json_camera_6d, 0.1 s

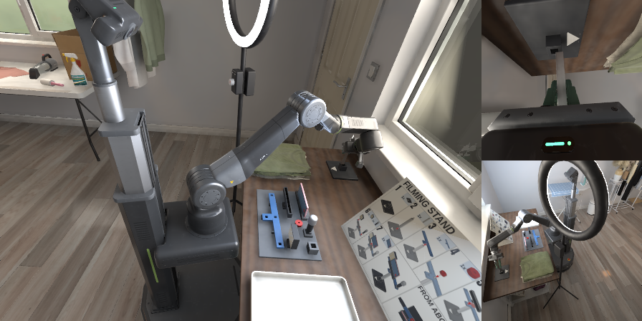R 535 -45 1174, -1 14 99, -100 -8 0, 15. Base. Camera 743, 6 -81 -59
{"arm": {"position": [0.535, -0.045, 1.174], "rotation": [-0.077, 0.987, -0.143, -0.997, -0.077, 0.002], "gripper": 0.015}, "base": [0.000, 0.000, 0.000]}

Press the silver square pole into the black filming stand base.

{"arm": {"position": [0.544, -0.039, 1.175], "rotation": [-0.076, 0.987, -0.143, -0.997, -0.076, 0.004], "gripper": 0.000}, "base": [0.000, 0.000, 0.000]}
